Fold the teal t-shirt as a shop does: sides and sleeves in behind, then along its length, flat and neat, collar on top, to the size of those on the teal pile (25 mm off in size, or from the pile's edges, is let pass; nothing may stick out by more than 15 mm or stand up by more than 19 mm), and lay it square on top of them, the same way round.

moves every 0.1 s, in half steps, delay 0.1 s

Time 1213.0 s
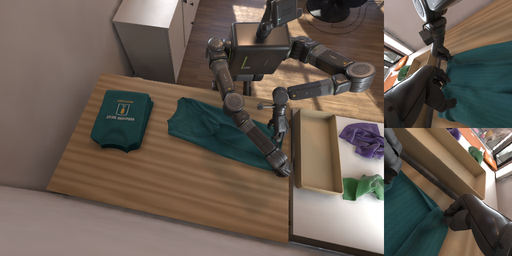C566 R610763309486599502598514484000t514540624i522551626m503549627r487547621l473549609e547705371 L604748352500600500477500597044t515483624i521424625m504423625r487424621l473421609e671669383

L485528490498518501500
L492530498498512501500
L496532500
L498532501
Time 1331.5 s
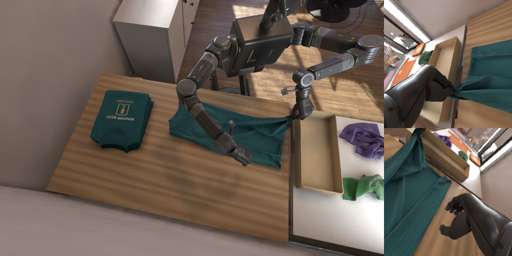C566 R556743319497600507597505476042t515520624i521576625m504577625r488577621l473580609e492698384 L632733369500600500460500591000t515457624i523447627m502453625r487453621l473451609e694668421

R518498509512500496500 L497486511500512500500
R518498509512502496500 L498484513500512500500
R521498509512502496500 L498484513500512500500
R522500511513502495500 L495484512500514500500
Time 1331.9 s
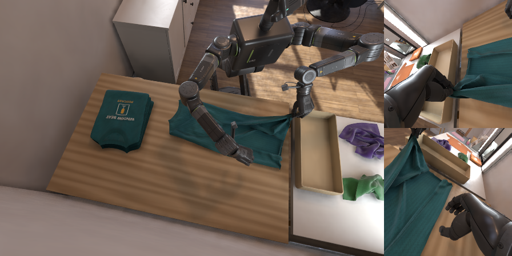C566 R560743321500599515597504476045t515517624i521577625m504577625r488577621l473580609e495699382 L631731371500600500468500595000t515457624i523447627m502453625r487453621l473451609e696667423

R522500511516502496500 L495482512500516500500
R523500513516502496500 L492480511500516500500
R523500513515504494500 L492478511500514500500
R524502515515504494500e515502494 L491478509500516500500
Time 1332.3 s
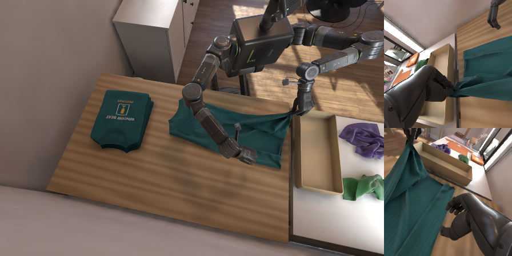C566 R565743323503596526597504475045t515517624i521577625m504577625r488577621l473580609e499700380 L629727373501600500479500598000t515457624i523447627m502453625r487453621l473451609e697666426

R522502516515502494500 L490478507498516501500
R522500516515502494500 L490476507498516501500
R523502517515504494500 L489476506501516502500
R523502517515504494500 L489476506501516502500
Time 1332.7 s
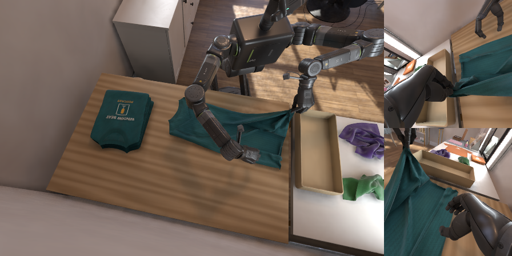C566 R570744326508593537596502473045t515517624i521577625m504577625r488577621l473580609e502701379 L627722374500600499490501600000t515457624i523447627m502453625r487453621l473451609e699665428

R523502517515504494500 L488476507500516500500
R521502518515502494500 L487476505500516500500
R522502520515502494500 L485474506500514500500
R521502518512504493500 L487476505500514500500
